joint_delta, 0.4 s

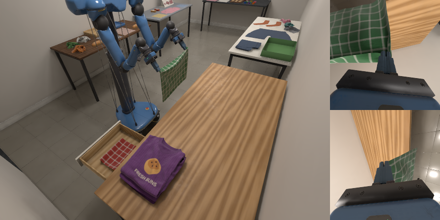R joints -5 16 129 -7 -104 -90, 575 -202 1169, 67 -7 -74, -74 -3 -67, 2. L joints 0 17 130 0 -104 -26, 574 216 1174, 67 0 -74, 32 90 29, 2. Torso joints 767. Base. Camera 1239 -1085 1798, -42 60 -68, 84 55 -4

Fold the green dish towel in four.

R501501499500500499498 L499501498496501476498 B500500500
